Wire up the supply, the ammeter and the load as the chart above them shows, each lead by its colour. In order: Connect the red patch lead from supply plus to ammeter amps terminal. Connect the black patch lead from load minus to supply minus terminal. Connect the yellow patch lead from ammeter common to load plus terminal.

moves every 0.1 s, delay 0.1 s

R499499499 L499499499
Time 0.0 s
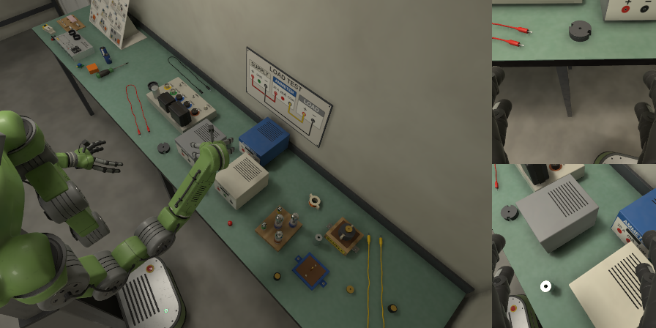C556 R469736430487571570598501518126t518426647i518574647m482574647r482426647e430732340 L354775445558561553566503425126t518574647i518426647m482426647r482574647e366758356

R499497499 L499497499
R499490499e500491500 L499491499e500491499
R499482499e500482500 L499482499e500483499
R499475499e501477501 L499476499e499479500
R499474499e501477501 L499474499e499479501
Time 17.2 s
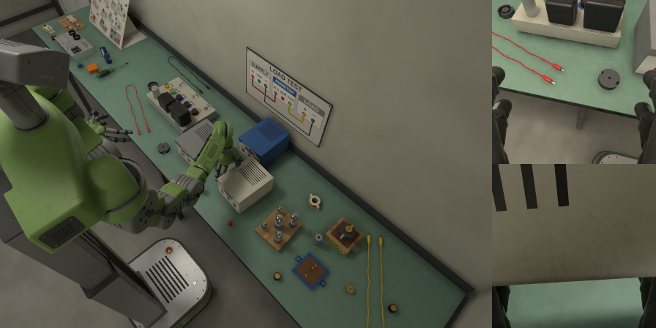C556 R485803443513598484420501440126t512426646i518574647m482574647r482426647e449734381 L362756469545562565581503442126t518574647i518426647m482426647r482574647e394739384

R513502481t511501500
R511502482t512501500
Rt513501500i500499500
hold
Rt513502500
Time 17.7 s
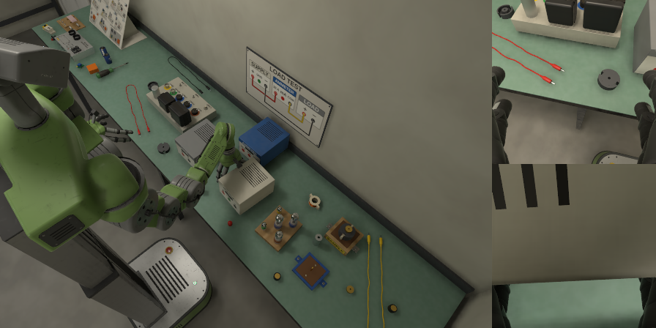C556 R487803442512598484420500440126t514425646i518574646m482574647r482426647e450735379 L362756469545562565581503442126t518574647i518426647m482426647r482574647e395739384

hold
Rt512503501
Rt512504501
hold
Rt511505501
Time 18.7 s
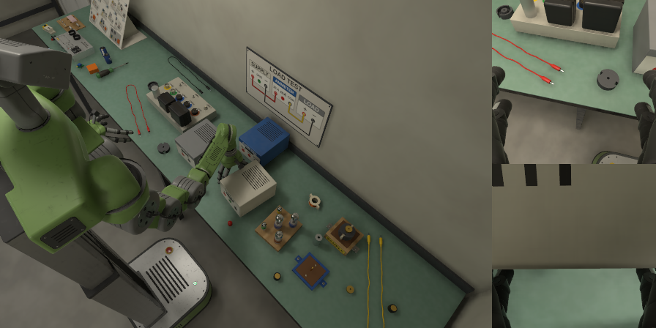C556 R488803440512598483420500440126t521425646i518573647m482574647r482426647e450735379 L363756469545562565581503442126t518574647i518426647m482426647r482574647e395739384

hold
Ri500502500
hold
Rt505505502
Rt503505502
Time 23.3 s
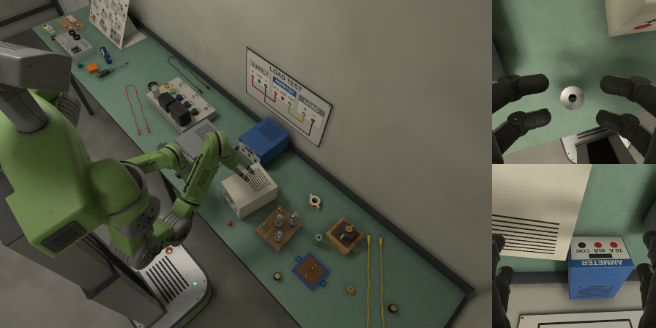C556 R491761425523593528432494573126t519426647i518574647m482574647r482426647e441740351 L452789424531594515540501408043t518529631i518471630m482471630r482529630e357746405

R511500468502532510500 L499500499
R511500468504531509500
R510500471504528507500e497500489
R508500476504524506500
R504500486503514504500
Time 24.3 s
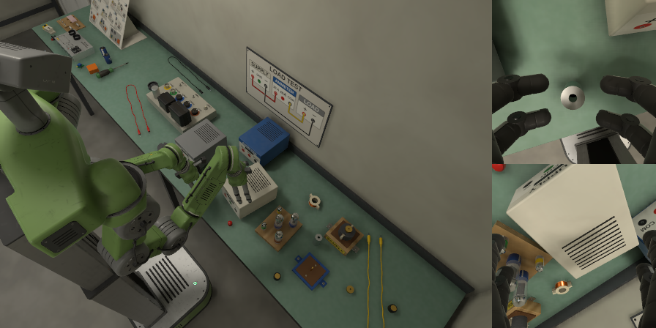C556 R498762407521595522492480598126t519426647i518574647m482574647r482426647e439738343 L452789423531594514540501408043t518529631i518471630m482471630r482529630e357746405

L499499499
hold
L498499499
hold
L499499499
hold
L501504500499500500500
L503515502
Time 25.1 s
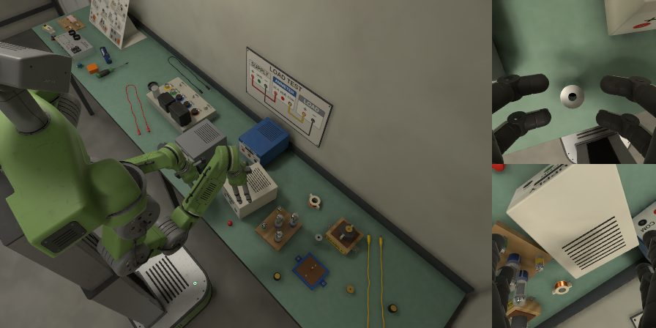C556 R498762407521595522492480598126t519426647i518574647m482574647r482426647e439738343 L452789423531594514540501408043t518529631i518471630m482471630r482529630e357746405

L504521503
L505518503
L504514502
L502511501
L501507501
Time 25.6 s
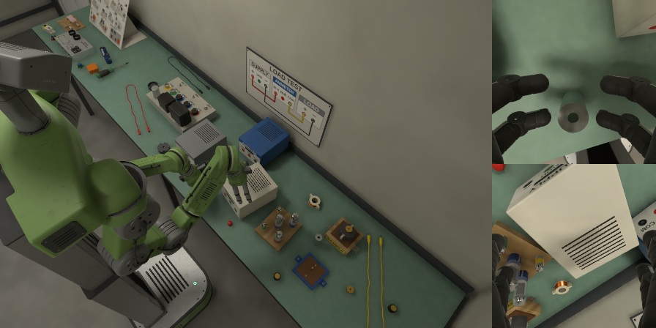C556 R498762407521595522492480598126t519426647i518574647m482574647r482426647e439738343 L454798425531594513540500408043t518529631i518471630m482471630r482529630e359748405

hold
hold
hold
Lt500493500i500505500m500505500r500495500
Li500510500m500510500r500490500
Li500510500m500510500r500489500
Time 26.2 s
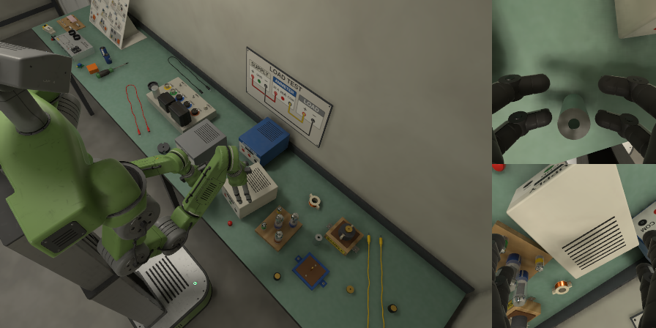C556 R498762407521595522492480598126t519426647i518574647m482574647r482426647e439738343 L455799425531594514540500408037t518526631i518473630m482473630r482527630e359748406

Li500505500m500505500r500495500
Li500503500m500501500r500499500
Lt500499500i500502500m500499500r500501500
Lt500497500
Lt500500499m500502499r500498499
Lt500498498i500504498m500506497r500494497
Lt500496497i500509496m500511495r500489495
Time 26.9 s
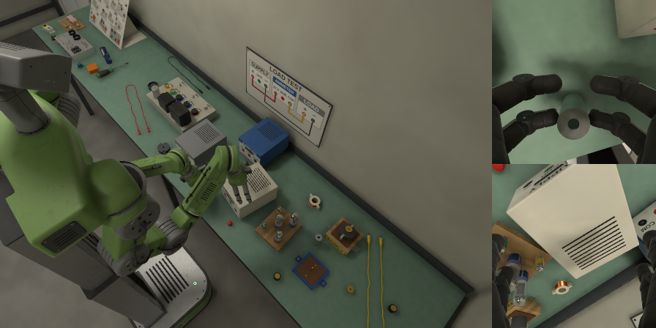C556 R498762407521595522492480598126t519426647i518574647m482574647r482426647e439738343 L454799425531594514540500408023t518521631i518482630m482478631r482521631e359748406

Lt500493497i500511494m500513494r500487494
Li500508496
hold
Lt500503503i500490505m500502501r500499501
Lr500498501
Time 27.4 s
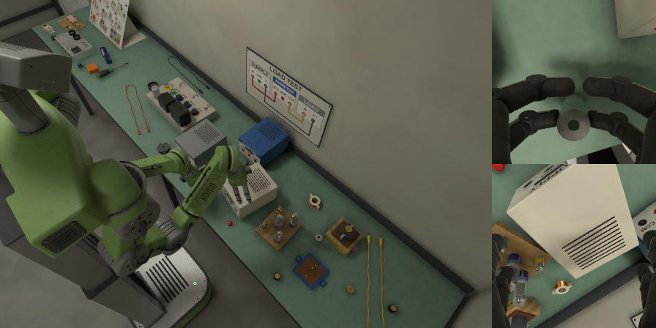C556 R498761407521595522492480598126t519426647i518574647m482574647r482426647e439738343 L454799425531594514540500408005t518514627i518493625m482481630r482519630e359748406

hold
Li500496502
L499495499m500504500r500496500
L499484499m500504499r500496499
L500472499m500505499r500495499
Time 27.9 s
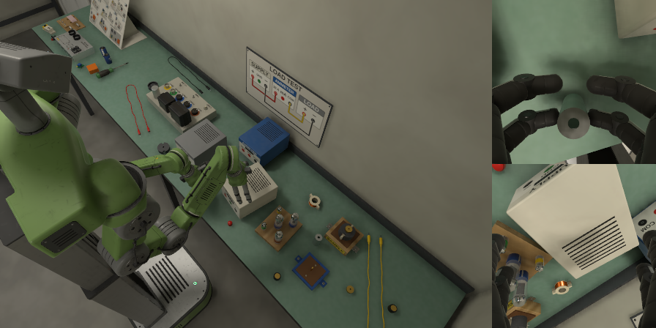C556 R498762407521595522492480598126t519426647i518574647m482574647r482426647e439738343 L454799425531594514540500408020t518518630i518482631m482480632r482520632e359748406

L500462500m500505498r500495498
L500456501
L500453503m500506497r500494497
L503455511
L507460524
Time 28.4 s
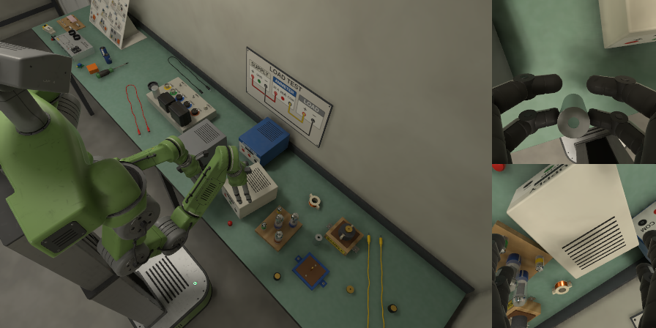C556 R498761407521595522492480598126t519426647i518574647m482574647r482426647e439738343 L455779426532594514540500408020t518518630i518482631m482480632r482520632e363745406

L511469535m500507497r500493497
L513478542
L513485546e529495516
L513490547r500493496e528496519
Re500500500 L513494547m500508496r500492496e527496521
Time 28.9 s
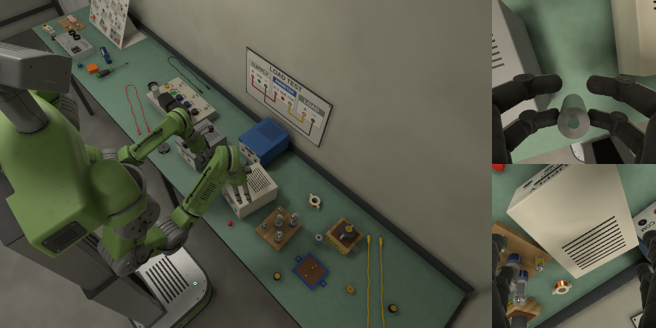C556 R498762407521595522492479598126t519426647i518574647m482574647r482426647e439738343 L461764445531594513539500408020t518518630i518482631m482480631r482520632e377740412

L514496548
L513498548r500492496
L514499547m500509496
L514500547
L514501547r500491496
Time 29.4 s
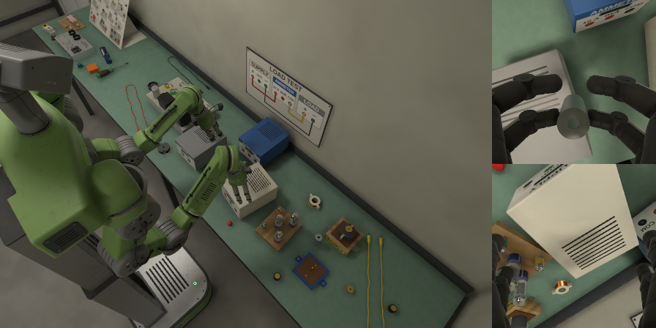C556 R498761407521595522492480598126t519426647i518574647m482574647r482426647e439738343 L468762471531594513539499408020t518518630i518482631m482480631r482520631e391736425

L514503547
L514506547m500510495
L514510546
L513515545r500490496
L511522540
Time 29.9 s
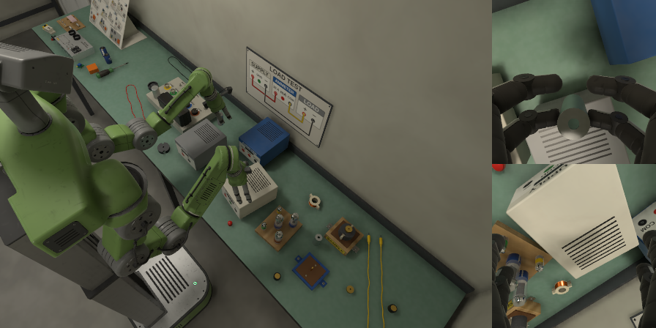C556 R498762407521595522492480598126t519426647i518574647m482574647r482426647e439738343 L476765497531594512539499408020t518518630i518482631m482481631r482520631e401728440

L509532531m500510495
L506541519
L502546507m500511495r500489495
L500546500
L500541497
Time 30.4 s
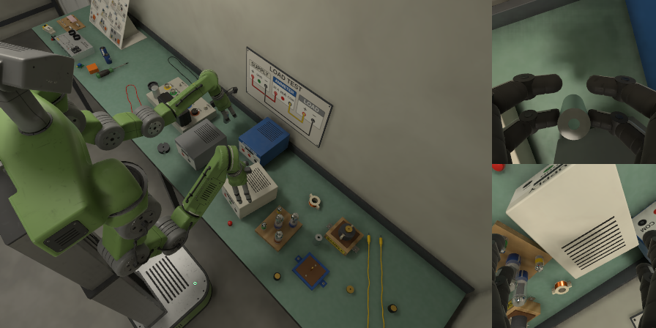C556 R498762407521595522492480598126t519426647i518574647m482574647r482426647e439738343 L480783513531594512540499408020t518518630i518482631m482481630r482520631e406724450

L500533497
L500525497r500488495
L500515498
L499507498m500512495
hold
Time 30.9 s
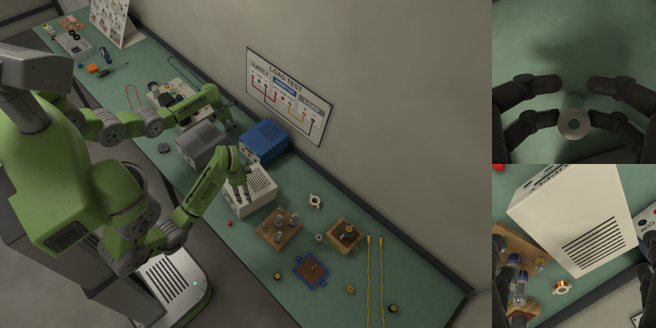C556 R498761407521595522492480598126t519426647i518574647m482574647r482426647e439738343 L481799512531594513540500408020t518518630i518482631m482481631r482520631e407725450

Lr500488495
Lr500487495
Lt500506500i500494500m500507496r500493495
Lt500511500i500489500m500500497r500500496
Lt500510500i500490500m500498497r500502496
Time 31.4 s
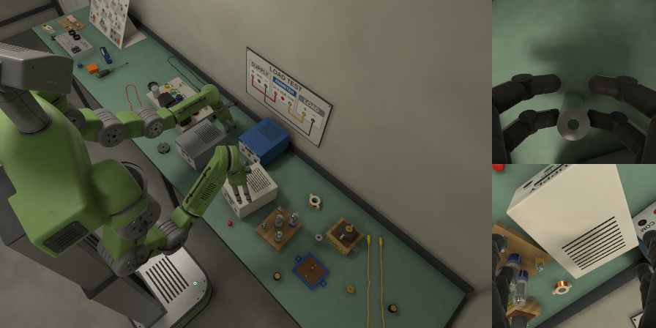C556 R498761407521595522492480598126t519426647i518574647m482574647r482426647e439738343 L481800512531594513540500408026t518521630i518479631m482480630r482520630e407726450

Lm500496498r500504498
Lm500495499r500505500
Lm500494501r500506502
L498495499m500495503r500506503
L497489498m500496502
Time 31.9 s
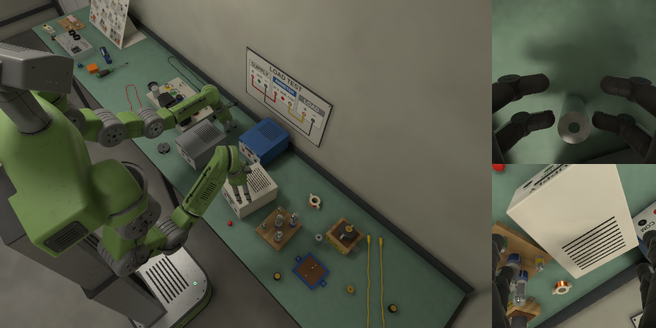C556 R498761407521595522492480598126t519426647i518574647m482574647r482426647e439738343 L481800512531594513540500408042t518529630i518471631m482474628r482526629e407726450

L495482497
L493475496m500499501
L493470497
L494469497
L495475497
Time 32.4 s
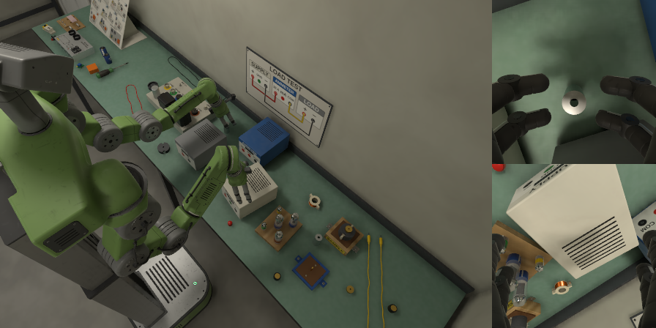C556 R498761407521595522492480598126t519426647i518574647m482574647r482426647e439738343 L478788511532594514540500408042t518529630i518471631m482471631r482529630e404728447

L497487498
hold
hold
hold
hold
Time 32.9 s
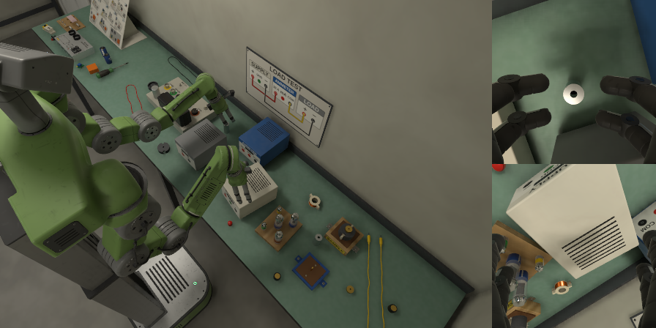C556 R498762407521595522492480598126t519426647i518574647m482574647r482426647e439738343 L477783511531594514540500408042t518529630i518471631m482471631r482529630e403727447

hold
hold
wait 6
R496503505502507501500t500505500i500495500m500495500r500505500 L498497498503509501500t500494500i500505500m500505500r500495500
R492506511506515503500t500511500i500489500m500489500r500510500 L496494496506518502500t500489500i500511500m500511500r500490500
R490507516509521504500t500511500i500489500m500489500r500511500 L495492494509525503500t500494500i500506499m500506499r500494500
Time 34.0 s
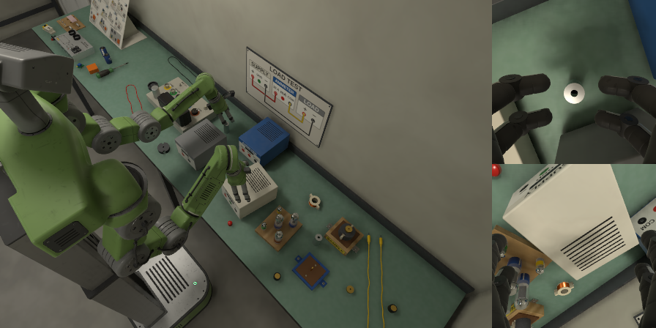C556 R497763409521595522500477597125t519429647i518570647m482571647r482430647e439738343 L477782510532594513531503405036t518526630i518473631m482473631r482527630e403728447

R488507519512524505500t500509499i500490499m500490499r500511499 L495491493512529504500t500495497i500510495m500510495r500491496
R486505522513526507500t500506499i500490499m500489499r500511499 L495491493513531505500t500504500i500502500m500502500r500498500
R486503522513528508500t500505500i500490500m500489500r500511500 L495490493514532505500t500500501i500503501m500503501r500496501
R487503522512527509500t500506500i500489500m500488500r500512500 L495490493514533505500t500498501
R487504522512526510500t500507500i500488498m500487497r500513496 L495491492514533506500t500495501r500498501
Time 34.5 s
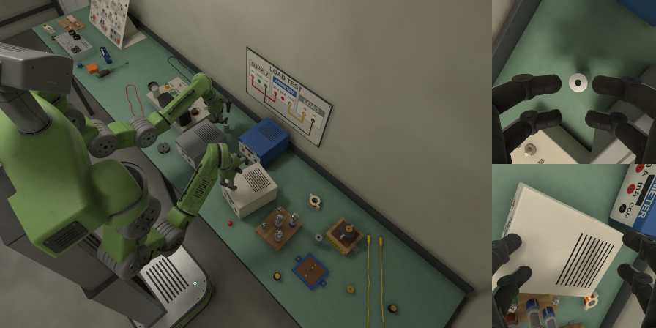C556 R491766420522592532547461579095t519443647i518553647m482552647r482448646e436739342 L474778507532593517475526407024t518522630i518482630m482482630r482518630e400731443

R488504520510523509500t500508500i500489495m500488493r500512492 L495491492515532506500t500493497i500510495m500511495r500490495
R490505515507518508500t500508500i500488488m500487487r500513486 L494491492515532507500t500485492i500523486m500523486r500477486
R494503508504511505500t500509498i500488486m500488487r500512488 L494492492515532507500t500498499i500503499m500503499r500497499
R498500502t500509494i500489490m500490492r500511493 L494492491514532507500t500505504i500491506m500490506r500510506
Rt500509490i500489495m500490496r500510497 L493493490514532508500i500487507m500489506
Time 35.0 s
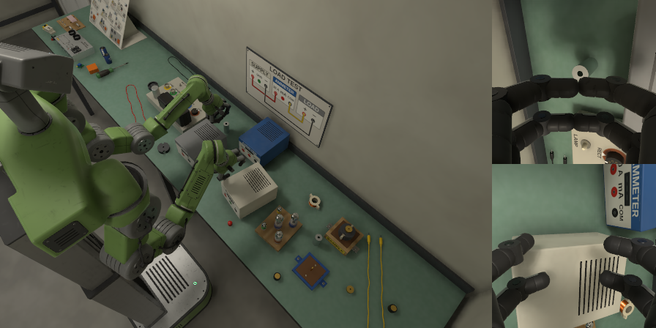C556 R486768429521591536575461554060t519457645i518532633m482531633r482469632e436739343 L472773503533591523425541448002t518512627i518494625m482492626r482508626e397735438

Rt500510487i500490498m500490499r500510499 L493494490514532509500r500507503
Rt500511490i500489500m500494500r500506500 L493495490514532509500t500501500
Rt500509494i500495500m500495500r500505500 L493495491514532509500
Rt500507498i500495500m500495500r500504500 L493496491513532509500
Rt500505500 L493496490512532509500
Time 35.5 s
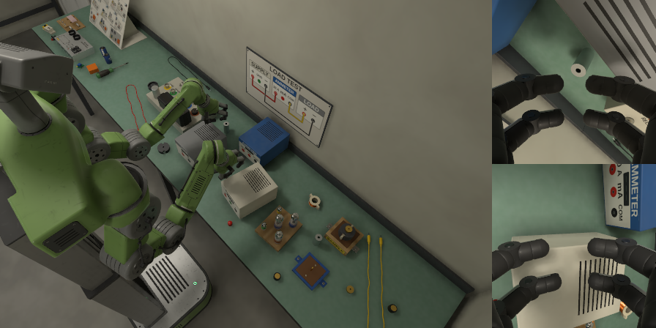C556 R486768429521591536574461554031t519473631i518519631m482520631r482480631e436739344 L468770498534590527406532511018t518517630i518483630m482483630r482517631e393738433

Rt500506500 L493497490512532509500
Rt500507500 L492498490512532510500
L492498489512532510500
Rt500502499i500497498m500497498r500504498 L493498489512532510500
Rt500505497i500490495m500490495r500511495 L493498490512533510500
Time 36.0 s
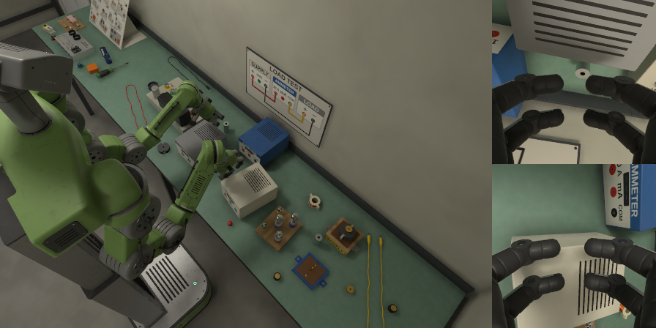C556 R486768429521591536574461554020t519482631i518517631m482517631r482483631e436739344 L464769493534590527427507569018t518517630i518483630m482483630r482517631e389741429

Rt500501500i500501500m500501500r500499500 L492499490511533509500
Rr500496502 L492499490511532509500
L492499490512532509500
L492500489512532510500
L493500489512532510500
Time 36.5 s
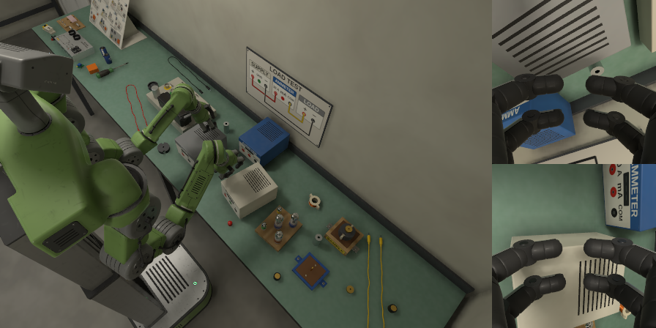C556 R486768429521591536574461554018t519483630i518517630m482516630r482484630e436739344 L460769488534590526481479596018t518517630i518483630m482483630r482517631e386743426

L493499490512532509500
L492499490512532509500
L492499490512532509500
L492500489512532509500
L493500490512532509500
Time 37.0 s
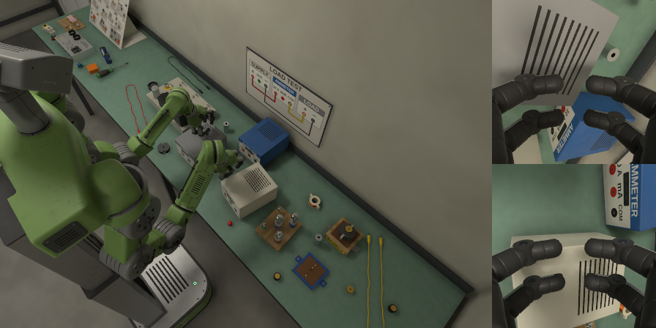C556 R486768429521591536574461554019t519483630i518517630m482517630r482483631e436739344 L457769483534590526543460581018t518517630i518483630m482483630r482517631e382745422

L493500490512531509500
L493499491511527508500
L495499493509522507500
L497500496505512504500
L498500498501504501500
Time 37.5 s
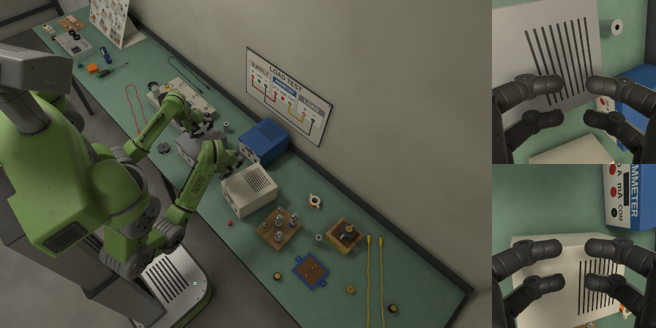C556 R486768429521591536574461554019t519483630i518517630m482517630r482483631e436739344 L454769479534590527580457542018t518517630i518483630m482483630r482517631e379747419

hold
hold
hold
B498504500
B495512500
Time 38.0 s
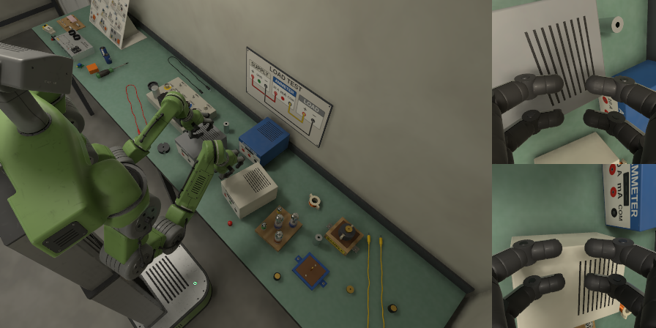C556 R486768429521591536574461554019t519483630i518517630m482517630r482483631e436739344 L453769478534590527581458541018t518517630i518483630m482483630r482517631e379747419

B492522500
B489530500
B485537501
B482544501
L498499500 B480550500
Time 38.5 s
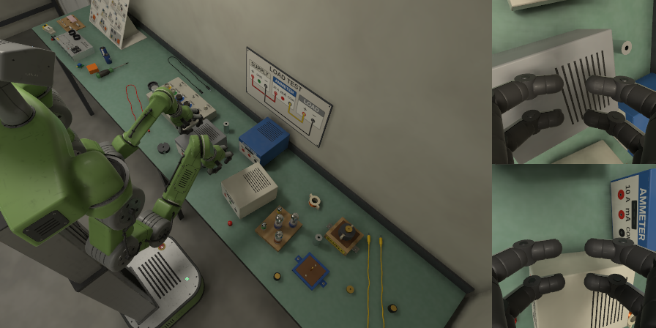C556 R472768436521591537574461554019t519483630i518517630m482517630r482483631e424739349 L439769485534590527581458541018t518517630i518483630m482483630r482517631e366747424

B479555500
B477559501
B476561501
B476562500
B476562500
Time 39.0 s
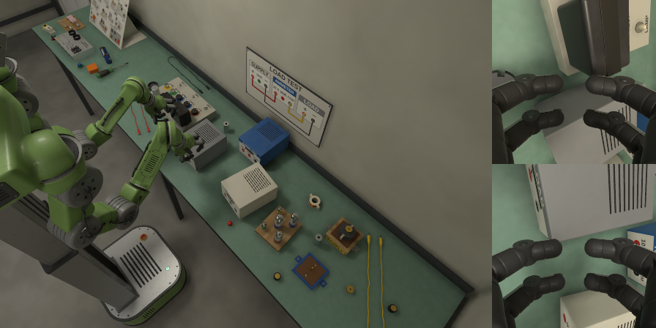C556 R441768450521591537574461554019t519483630i518517630m482517630r482483631e395739364 L408769500534590527581458541018t518517630i518483630m482483630r482517631e337747438

B476562501
B476560501
B478556501
B480550500
B483545500
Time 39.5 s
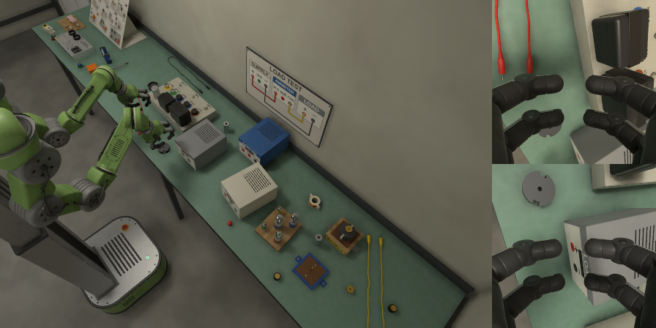C556 R409768466521591536574461554019t519483630i518517630m482517630r482483631e363739379 L376769515534590527580457542018t518517630i518483630m482483630r482517631e305747454

B485538500
B488531501
B491522501
B494514500
hold
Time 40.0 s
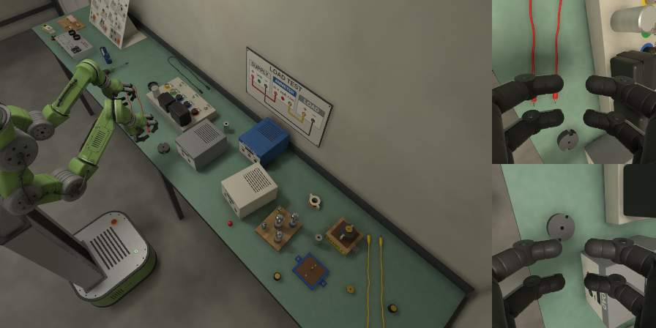C556 R392768474521591536574461555019t519483630i518517630m482517630r482483631e344739388 L359769524534590527580457542018t518517630i518483630m482483630r482517631e286747463

hold
hold
hold
hold
hold
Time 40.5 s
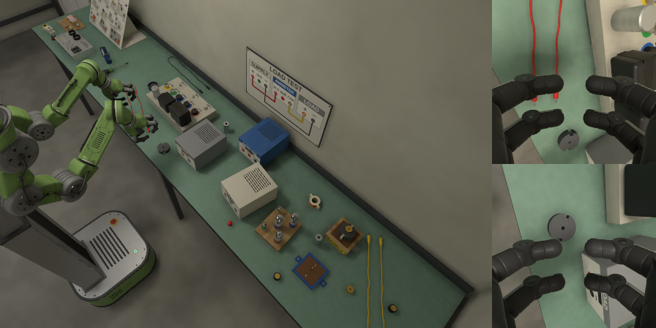C556 R393768473521591537574461554019t519483630i518517630m482517630r482483631e343739388 L360769523533590527581458542018t518517630i518483630m482483630r482517631e285747463

L500511498499501501500
L506523496498501503500
L512531493497502504500
L517533490495502506500
L522532486492502511500
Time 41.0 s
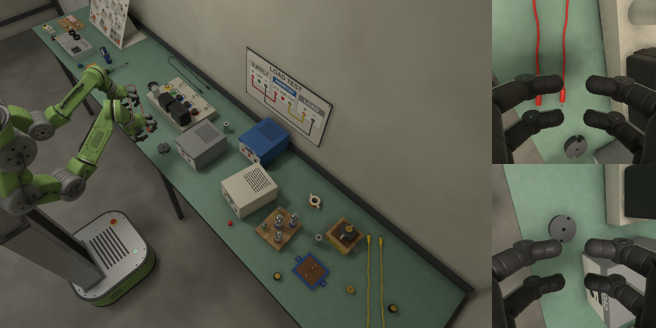C556 R392768474521591537574461554019t519483630i518517630m482517630r482483631e343739388 L363780521529593522583464541018t518517630i518483630m482483630r482517631e286748463

L525529485488502515500
L521529489487502518500
L513530494488502517500
L506526496492502511500
L501522498
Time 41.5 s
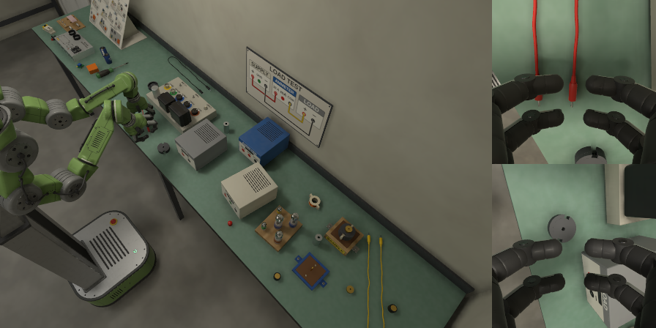C556 R392768474521591537574461554019t519483630i518517630m482517630r482483631e343739388 L373797516502600501590498543018t518517630i518483630m482483630r482517631e305740473

L498512499
L497503499
hold
hold
hold
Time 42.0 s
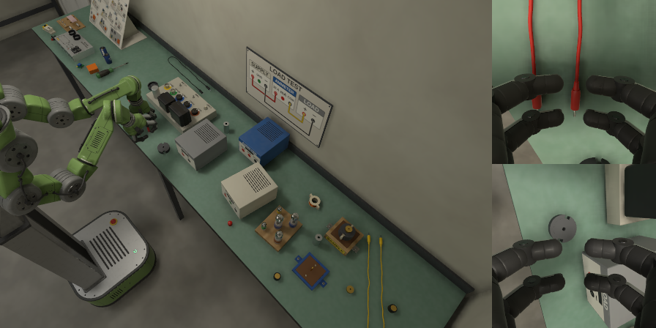C556 R392768474521591537574461554019t519483630i518517630m482517630r482483631e343739388 L372802515501600500591499542018t518517630i518483630m482483630r482517631e307740474

hold
L500500499
L500499499
hold
hold
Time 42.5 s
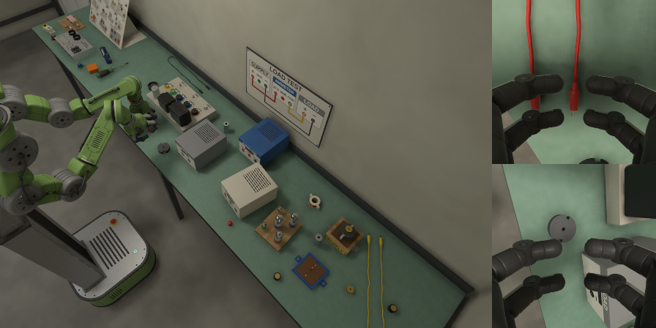C556 R392768474521591537574461554019t519483630i518517630m482517630r482483631e343739388 L373802515501600500591499542018t518517630i518483630m482483630r482517631e307740474

hold
L500507500
L501513499500501501500
L500515499
L499513499500501500500
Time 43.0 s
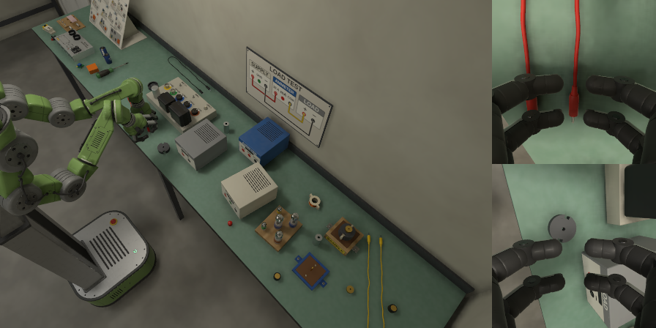C556 R392768474521591537574461554019t519483630i518517630m482517630r482483631e343739388 L373806515500600500591500541018t518517630i518483630m482483630r482517631e307740474

L499513499
L500511499
L499507499
hold
hold
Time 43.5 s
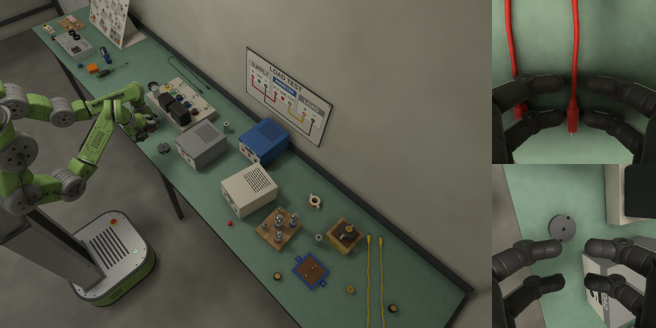C556 R392768474521591537574461554019t519483630i518517630m482517630r482483631e343739388 L373811515500600500591500541018t518517630i518483630m482483630r482517630e308740475

hold
Lt500495500i500503500m500503500r500496500
Lt500494500i500504500m500505500r500495500
Li500504500
Lt500497500i500504500m500504500r500495500
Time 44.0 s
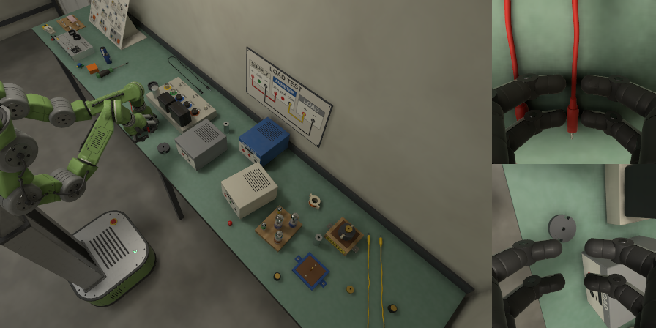C556 R392768474521591537574461554019t519483630i518517630m482517630r482483631e343739388 L373811515500600500591500541010t518512630i518486630m482486630r482514630e308740475

Lt500498501i500504501m500504501r500496501
Lt500497500i500504500m500500501r500501500
Lt500497500i500505500m500499500r500501500
Lt500496500i500505500
Li500505500
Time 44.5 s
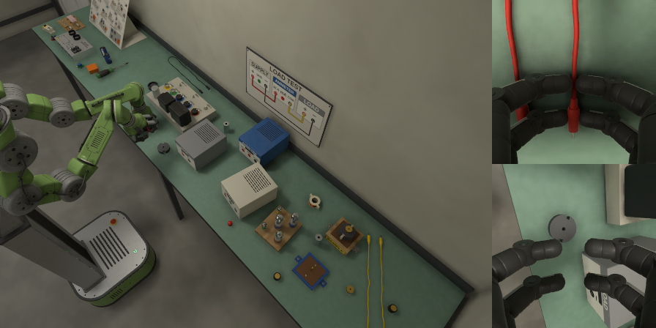C556 R392768474521591537574461554019t519483630i518517630m482517630r482483631e343739388 L373811515500600500591500541002t518508630i518491630m482487630r482513630e308740475

Lt500496500i500505500
Lt500496500i500506500
Lt500499498i500503498m500502499r500498499
Lt500489492i500518488m500517490r500483490
Lt500480483i500529474m500529478r500471478
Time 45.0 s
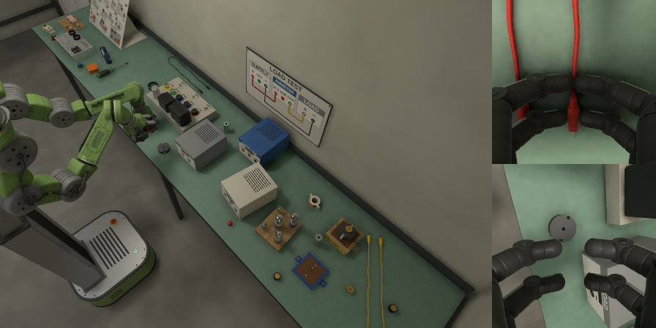C556 R392768474521591537574461554019t519483630i518517630m482517630r482483631e343739388 L373811515500600500591500541000t518507631i518492631m482487630r482512630e308740475

L499500500t500476478i500534466m500533470r500468470
L499496499t500477480i500533468m500533471r500469472
L499489499m500532472r500469472
L499481499
L499479499i500533469
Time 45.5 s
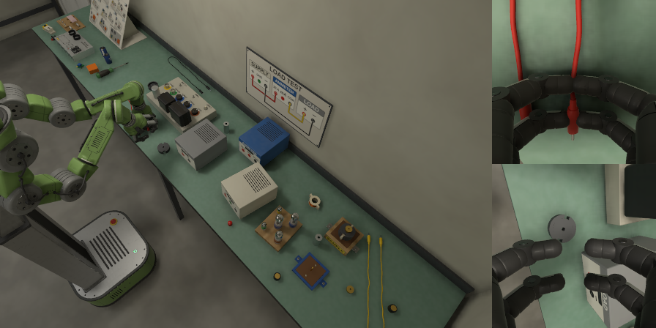C556 R392768474521591537574461554019t519483630i518517630m482517630r482483631e343739388 L373808515500600500591500541000t519505629i518493629m482490629r482510628e308740474

L499487500
hold
hold
hold
hold
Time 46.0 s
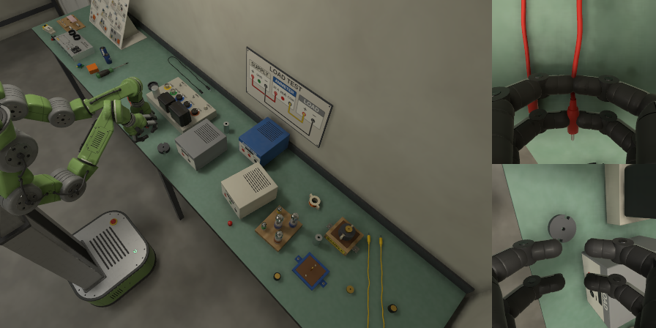C556 R392768474521591537574461554019t519483630i518517630m482517630r482483631e343739388 L373804515500600500591500541000t519505629i518493629m482490629r482510629e308739474

hold
hold
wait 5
L499485500500499499500
L498471502501498497500
L496466504505496493500
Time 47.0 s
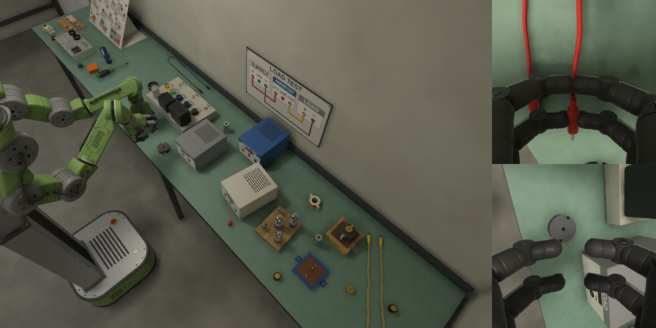C556 R392768474521591537574461554019t519483630i518517630m482517630r482483631e343739388 L373802515500600500591500541000t519505629i518493629m482490628r482510629e307739474

L493467505508495489500
L493469505509495487500
R498501500 L494470505509495485500
R494509506500501501500 L494470507509495485500
R489518513500503502500 L493467508509495486500
